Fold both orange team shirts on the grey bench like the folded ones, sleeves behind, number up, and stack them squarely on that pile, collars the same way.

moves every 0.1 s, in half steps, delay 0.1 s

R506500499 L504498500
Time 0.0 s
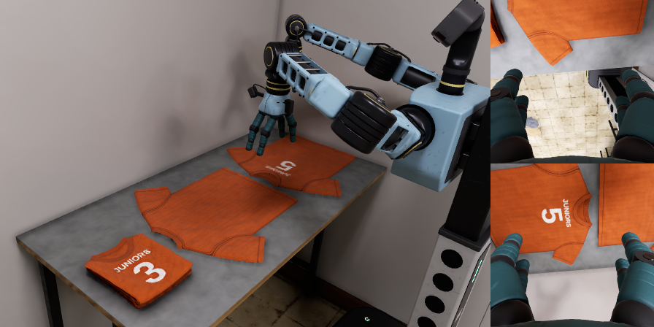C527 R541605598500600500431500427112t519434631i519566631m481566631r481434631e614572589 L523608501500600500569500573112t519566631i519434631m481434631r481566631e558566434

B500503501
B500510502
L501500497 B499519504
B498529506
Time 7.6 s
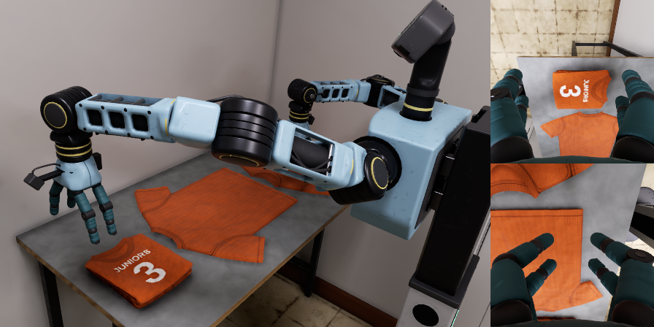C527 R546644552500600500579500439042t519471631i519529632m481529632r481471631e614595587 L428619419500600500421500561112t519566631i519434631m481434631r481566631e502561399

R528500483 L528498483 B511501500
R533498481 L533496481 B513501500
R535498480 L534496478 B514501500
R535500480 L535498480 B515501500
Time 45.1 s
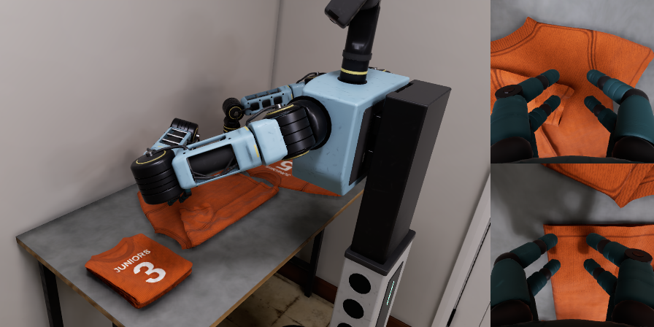C527 R496676592500600500579500439031t518476630i519523630m481522631r481477630e569600602 L454666521486598511442483579030t519524631i519478631m481477631r481523630e462604439

Rt500503500i500496500m500496499r500504499 L451504568490520491500m500499500
R501500502t500499501i500502501m500503501r500497501 L450508570490520491500
R501502502r500498500 L449514573490520493500
R499502503 L449520573492520492500
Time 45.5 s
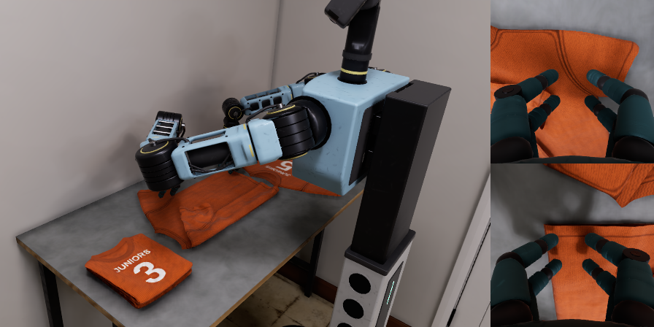C527 R495676592500600500579500439029t518477631i519522630m481521630r481479631e569600602 L446667532493600506450491586032t519524631i519476631m481476631r481524631e461604453

R500504500m500502500 L452530570493520494500
R500504500 L456536563493518494500
R500506500 L467542548494516496500
R500508500 L477542532497512497500
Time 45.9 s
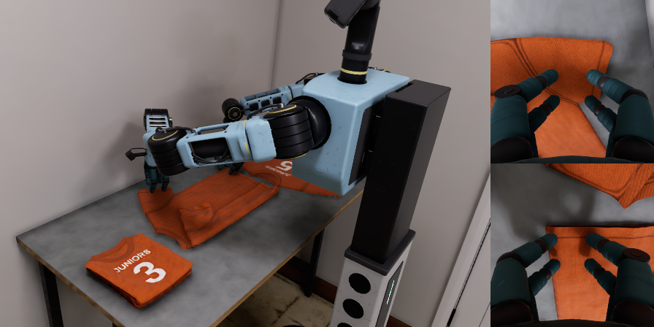C527 R495677593500600500579500439032t518476631i519524631m481524631r481476631e568600602 L438671544498600502460498591032t519524631i519476631m481476631r481524631e464604471

R500508500 L486540517
R499508498 L492534508
L498524501501502502500
hold
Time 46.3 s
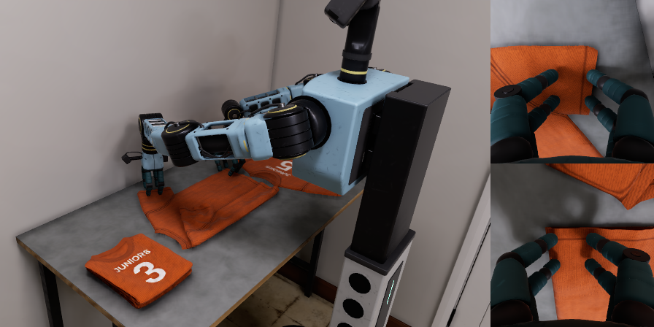C527 R495679593500600500579500439032t518476631i519524631m481524631r481476631e568601601 L435677548500600500464500593032t519524631i519476631m481476631r481524631e470605481

hold
hold
hold
hold
hold
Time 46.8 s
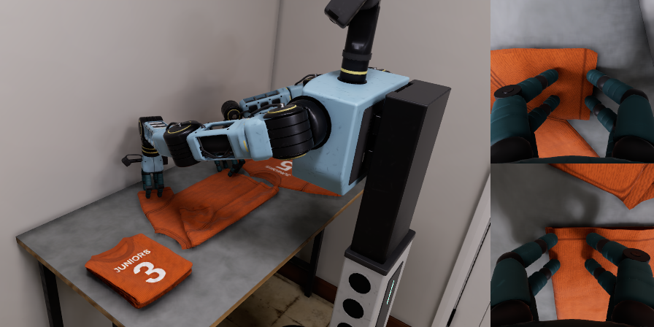C527 R495679593500600500579500439032t518476631i519524631m481524631r481476631e568601601 L435679548500600500465500594032t519524631i519476631m481476631r481524631e470605482

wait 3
R502500499
R502502499 L504500498
R502504499 L504502498
L504504498
R503504497 L503504497
R503504497 L503504497
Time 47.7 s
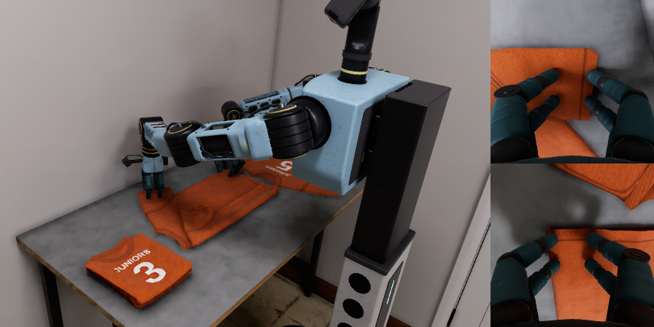C527 R495680593500600500579500439032t518476631i519524631m481524631r481476631e568601601 L435680548500600500465500594032t519524631i519476631m481476631r481524631e471606482

R501506497 L501504497
R502506499 L501504497
L501504497
R502504499 L503504497
